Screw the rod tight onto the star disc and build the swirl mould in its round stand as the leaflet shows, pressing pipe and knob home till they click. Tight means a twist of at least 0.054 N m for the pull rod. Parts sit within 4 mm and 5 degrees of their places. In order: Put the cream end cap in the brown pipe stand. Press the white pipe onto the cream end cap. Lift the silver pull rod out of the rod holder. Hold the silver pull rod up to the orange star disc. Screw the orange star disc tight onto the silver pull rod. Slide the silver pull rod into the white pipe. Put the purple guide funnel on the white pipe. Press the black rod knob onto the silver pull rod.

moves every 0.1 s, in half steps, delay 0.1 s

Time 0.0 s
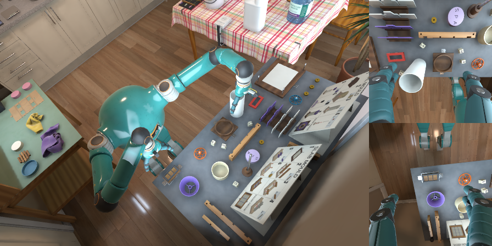C559 R428732343500600500571500570126t500425646i512574647m488574647e386707290 L532731412500600500428500430126t500575645i512426647m488426647e505707472

hold
R500494500 L500494500
R498480501e502488503 L498480501e497480502
R498462501499500498500e501470504 L498462501499500498500e495462504
R498450501e495454507 L498448501e496452501
R498448501e496452508 L500446500e499456496
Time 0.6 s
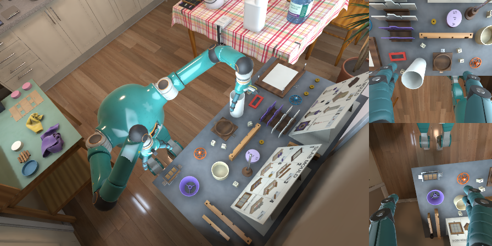C559 R428724343501600500571500570126t500425646i512574647m488574647e386701291 L532723413501600499428500430126t500575645i512426647m488426647e504700472

R500448500e495452509 L500448500e498454497
R500452500e493454508 L500454500e497454500
R500458500e492456506 L500458500e497458500
R502466499e489462506 L500466500e497460500
R502482499e490472503 L502482499e497466502
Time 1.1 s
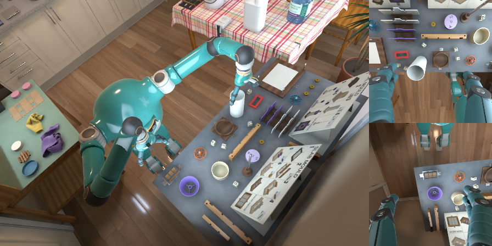C559 R428711343501600500571500570126t500425646i512574647m488574647e384689293 L532710413501600500428500430126t500575645i512426647m488426647e504688472

R503498498501500502500 L503498498501500502500e498482501
L502504499
hold
hold
hold
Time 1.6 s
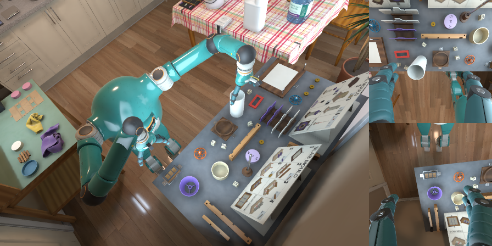C559 R428711343500600500571500570126t500425646i512574647m488574647e383687293 L532711412500600500428500430126t500575645i512426647m488426647e504686472

L500498500t500495500i500505500m500505500
hold
Lt500495500i500505500m500505500
Lt500496500i500504500m500504500
Lt500496500i500504500m500504500
Lt500497501i500503501m500503501
Lt500501500i500500499m500500499
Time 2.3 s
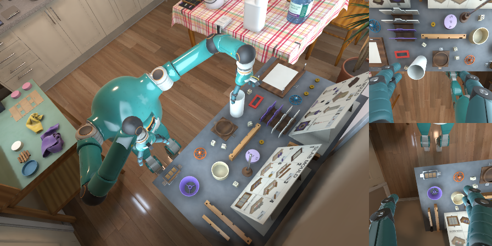C559 R428711343500600500571500570126t500425646i512574647m488574647e383687293 L532711412500600500428500430115t500567646i512435647m488435647e504686472

Lt500498501i500503501m500503501
Lt500488503i500510502m500510502
Lt500499500i500501500m500501500
Lt500495500i500504500m500504500
Lt500506497i500495498m500495498
Lt500504498i500496499m500496499
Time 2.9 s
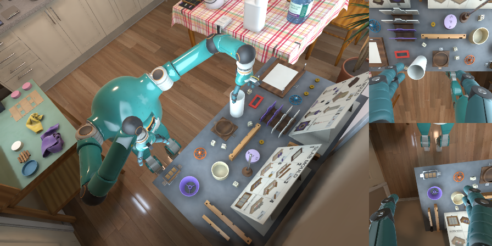C559 R428711343500600500571500570126t500425646i512574647m488574647e383687293 L532711412500600500428500430105t500562647i512440648m488440648e504686472

hold
L499502498
L497506492
L488520479
L476546450
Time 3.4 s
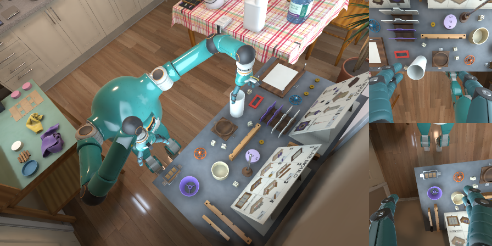C559 R428711343500600500571500570126t500425646i512574647m488574647e383687293 L531713410500600500428500430113t500566645i512436647m488436647e504686471

L464568426
R499500498 L458576415
L457576417
L458576418
L457576417
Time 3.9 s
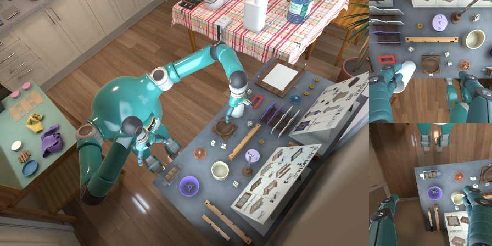C559 R428711343500600500571500570126t500425646i512574647m488574647e383687293 L522730391500600501428501430114t500566645i512435647m488435647e509693459

L457576417
L458574418
L458576418
L458576415e502534425
L458576415
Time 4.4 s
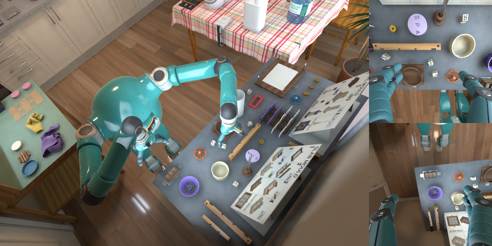C559 R428711343500600500571500570126t500425646i512574647m488574647e383687293 L510753366500600501428501430114t500566645i512435647m488435647e512703439

L458574418
L458576418
L462570423
L469556438
L478538459
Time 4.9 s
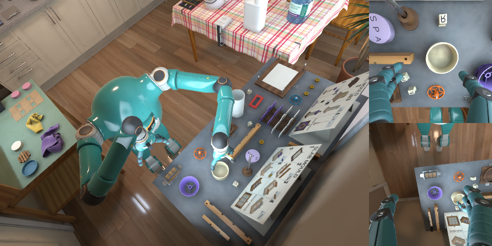C559 R428711342500600500571500570126t500425646i512574647m488574647e383687293 L500772345500600501428501430114t500566645i512435647m488435647e508714418

L489518480
L496506495
L500500500
hold
hold
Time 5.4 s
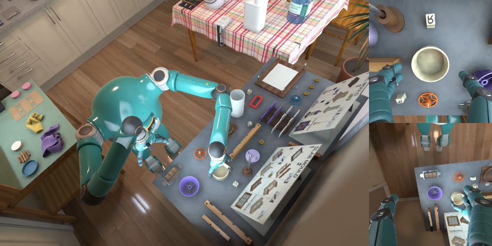C559 R428711343500600500571500570126t500425646i512574647m488574647e383687293 L498775342500600500428500430114t500566645i512435647m488435647e507715416

L503512498t500497500i500501500m500501500
L505528496498500501500t500493500i500504500m500504500
L503538498t500494500
L502538499i500504500m500504500
L500532500i500504500m500504500
L500522500t500499500i500504500m500504500
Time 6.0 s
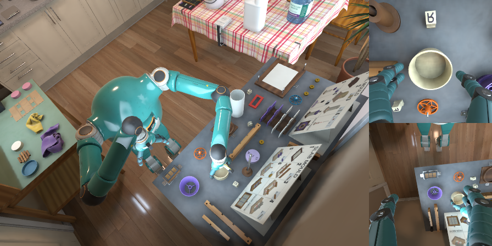C559 R428711343500600500571500570126t500425646i512574647m488574647e383687293 L499783342500600500428500430103t500560645i512440647m488440647e506719416

Lt500498500i500504500m500504500
L500504500t500497500i500504500m500504500
L500500500t500497500i500505500m500505500
Lt500497500i500505500m500505500
Lt500497500i500505500m500505500
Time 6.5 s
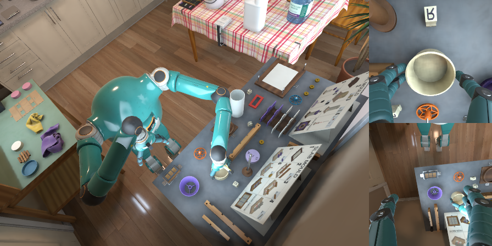C559 R428711343500600500571500570126t500425646i512574647m488574647e383687293 L499785342500600500428500430093t500556645i512447647m488447647e506720416

Lt500497500i500505500m500505500
Lt500497500i500505500m500505500
Lt500501500i500505500m500501500
Lt500498500i500501500m500501500
Lt500494501i500503500m500504500
Lt500490501i500505500m500507500
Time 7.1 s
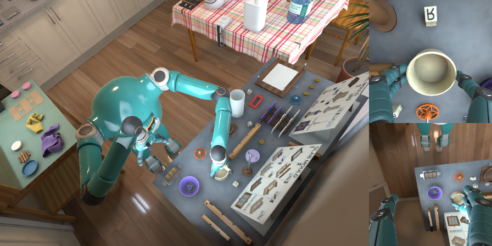C559 R428711343500600500571500570126t500425646i512574647m488574647e383687293 L499785342500600500428500430086t500554646i512451647m488450647e506720416

Lt500490501i500506500
L500496500t500489500i500508500m500509500
L500474500
L500444500i500509500
L500408500
L500388500
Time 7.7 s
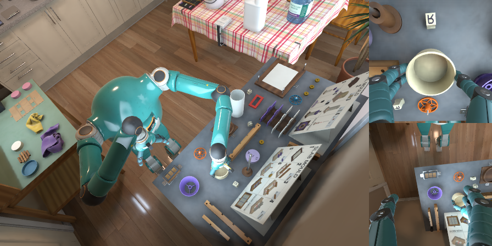C559 R428711343500600500571500570126t500425646i512574647m488574647e383687293 L499770342500600499428499430085t500553646i512451647m488450646e507715416

L500400500
L500428500
L500462500
hold
hold
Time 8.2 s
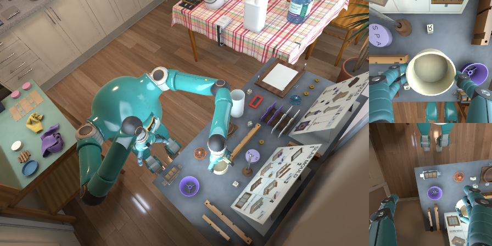C559 R428711343500600500571500570126t500425646i512574647m488574647e383687293 L499757342500600500428499430085t500553645i512451647m488450646e507707416

hold
B499500504
B497500515
L501498502 B495499532
R500500503 B492498547
B490498559
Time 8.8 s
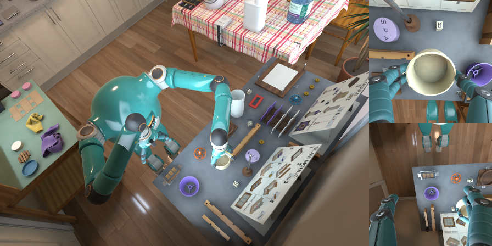C559 R433711348500600500565500576126t500425646i512574647m488574647e392687295 L504757354500600500434500424085t500553645i512451647m488450646e505707428

B488498566
B488497568
B488497566
B490498560
B492499549
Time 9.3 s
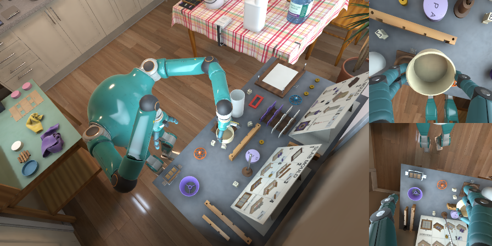C559 R442711368500600500545500590126t500425646i512574647m488574647e416687306 L509757390500600499455499411085t500553645i512451647m488450646e493707463

B494499534
B497499517
hold
hold
hold
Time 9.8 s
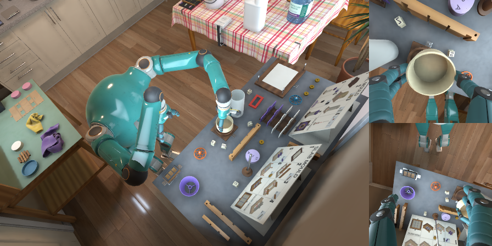C559 R444711373500600500539500592126t500425646i512574647m488574647e421687310 L510757400500600500460500408085t500553645i512451647m488450646e488707471

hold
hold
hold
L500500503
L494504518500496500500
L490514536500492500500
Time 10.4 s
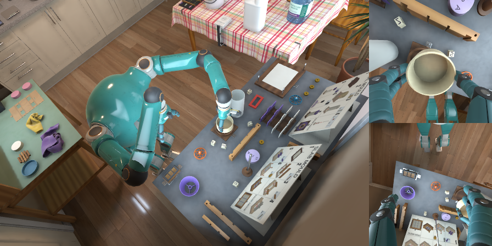C559 R444711373500600500539500592126t500425646i512574647m488574647e421687310 L510757400500600500461500408085t500553645i512451647m488450646e488707472

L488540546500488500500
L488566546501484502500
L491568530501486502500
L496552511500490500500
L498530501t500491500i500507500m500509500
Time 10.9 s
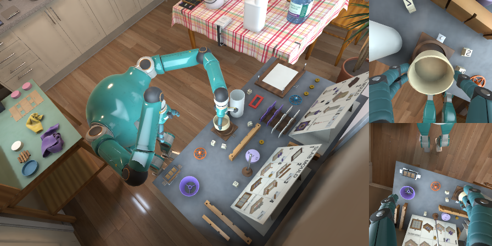C559 R444711373500600500539500592126t500425646i512574647m488574647e421687310 L507771410500600500473500404070t500545646i512458647m488457647e487713482

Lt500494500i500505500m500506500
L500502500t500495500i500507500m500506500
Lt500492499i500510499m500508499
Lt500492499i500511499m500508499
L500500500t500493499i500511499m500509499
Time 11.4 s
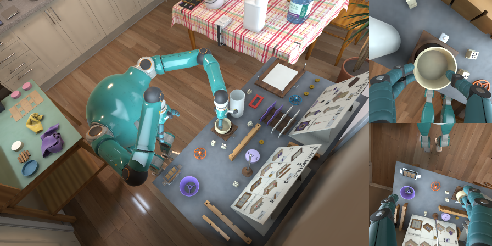C559 R444711373500600500539500592126t500425646i512574647m488574647e421687310 L507773411500600500473500404055t500535645i512462646m488464646e487714482

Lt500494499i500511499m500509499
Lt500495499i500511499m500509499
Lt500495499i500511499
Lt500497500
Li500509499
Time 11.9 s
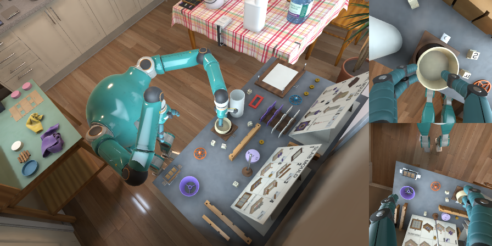C559 R444711373500600500539500592126t500425646i512574647m488574647e421687310 L507772411500600501473501404043t500528644i512467646m488469646e487714482

hold
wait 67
Lt500501500i500508499m500505500
Lt500509502i500499501m500496502
Lt500526503i500481502m500479502
L497502492t500533502i500471501m500469501
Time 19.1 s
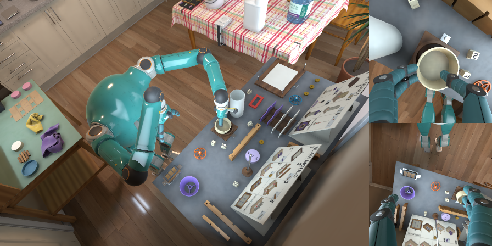C559 R444711373500600500539500592126t500425646i512574647m488574647e421687310 L507772411500600501473501404049t500532645i512465647m488467647e487714482

L498498497t500531500i500472499m500470499
L500494500t500519498i500482498m500482498
L501490502i500493498
L501490502
L502492499
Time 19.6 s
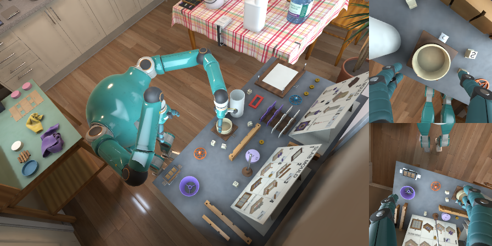C559 R444711373500600500539500592126t500425646i512574647m488574647e421687310 L507771411500600500473500404114t500566646i512435647m488435647e487713482

L500494497t500500499
L499494496t500499500
L499496496
L501498494
L501500494
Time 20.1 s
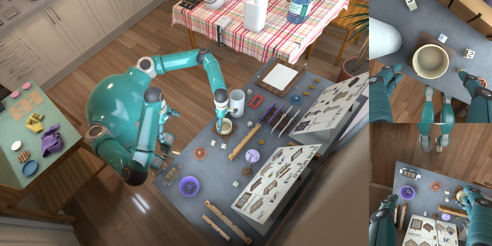C559 R444711373500600500539500592126t500425646i512574647m488574647e421687310 L507770410500600500473500404114t500566645i512435646m488435647e487713481

L501500494t500501500
L499500496
L499500496
hold
hold
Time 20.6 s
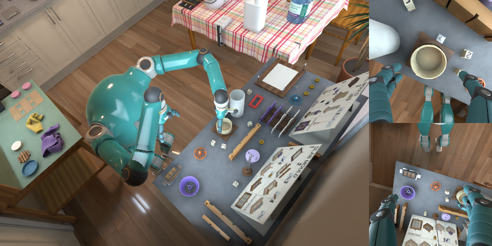C559 R444711373500600500539500592126t500425646i512574647m488574647e421687310 L507770408500600500473500404114t500567645i512435646m488435647e487713480

hold
L500478500t500498500i500502500m500501500
L500450500t500490502i500508502m500508502
L500416500t500497500i500504500m500503500
L504394505t500492501i500507501m500506501
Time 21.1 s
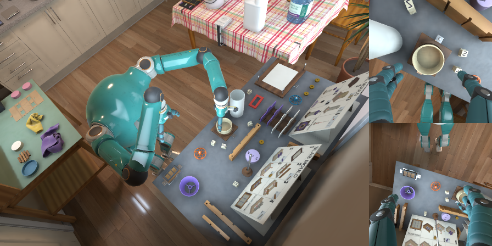C559 R444711373500600500539500592126t500425646i512574647m488574647e421687310 L507756408500600500473500404104t500561646i512440647m488439647e488708480

L518388519t500482501i500515501m500514501
L531400536t500501500i500501500m500501500
L550428563t500492500i500507500m500508500
L565460581t500510498i500491499m500493499
L575488591i500493499
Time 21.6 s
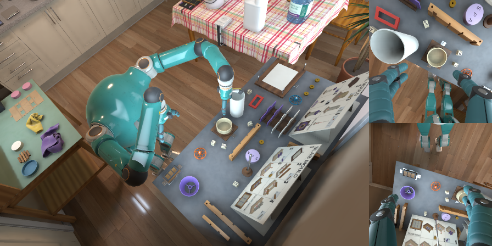C559 R444711373500600500539500592126t500425646i512574647m488574647e421687310 L517737421500600500473499404089t500553647i512447647m488447648e486698486

L574508590
L555522569m500497499
L536528545
L517522522
hold
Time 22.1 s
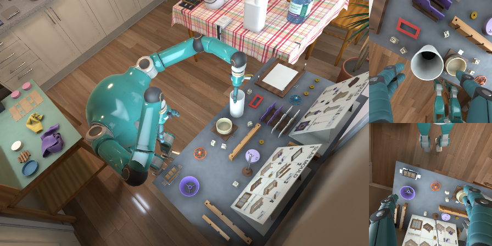C559 R444711373500600500539500592126t500425646i512574647m488574647e421687310 L530741437499600500473499404103t500561645i512440647m488440647e484700493

hold
hold
L501518502t500494500i500504500m500504500
L502538503t500493500i500505500m500505500
L502550503m500505500
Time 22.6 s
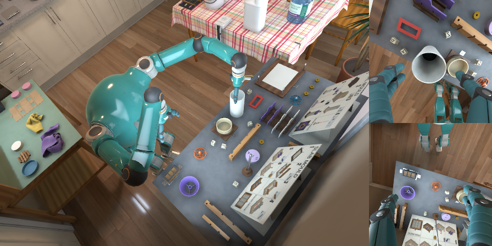C559 R444711373500600500539500592126t500425646i512574647m488574647e421687310 L530745438500600500473500404097t500556645i512443647m488443647e484701494

L501550502t500498500i500505500m500505500
L500542500i500505500m500505500
L500530500i500505500m500505500
L499514498t500498500i500505500m500505500
Lt500497500i500505500m500505500
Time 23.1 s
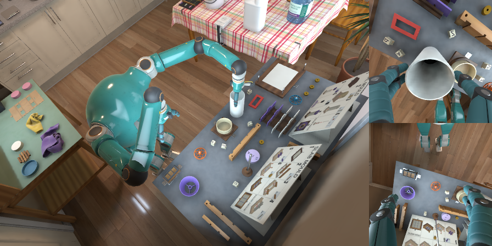C559 R444711373500600500539500592126t500425646i512574647m488574647e421687310 L530755438500600500473500404086t500554645i512450647m488450646e484705495

L500500500t500496500i500505500m500505500
Lt500496500i500505500m500505500
Lt500496500i500505500m500505500
Lt500497500i500505500m500505500
Lt500495500
Lt500481499i500514499m500515499
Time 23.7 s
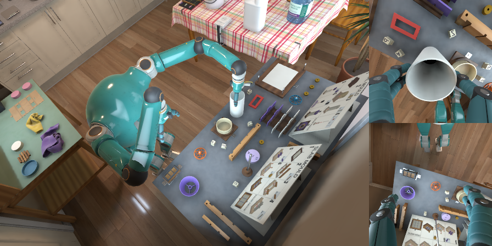C559 R444711373500600500539500592126t500425646i512574647m488574647e421687310 L530755438500600500473500404078t500550645i512455647m488455646e484705495

Lt500467495i500524497m500525497
Lt500463492i500529495m500529495
Lt500463491i500531494m500531494
hold
L500496500
L500476500
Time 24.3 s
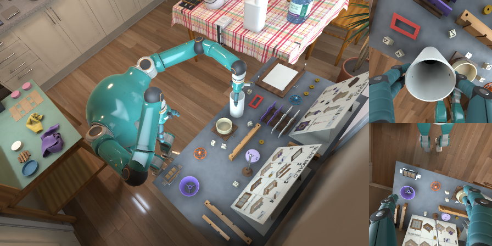C559 R444711373500600500539500592126t500425646i512574647m488574647e421687310 L530755438500600500473500404074t500547645i512456646m488455646e484705495

L499448498
L496418495e500460490
L491398489
L475402469
L458420447e501454469
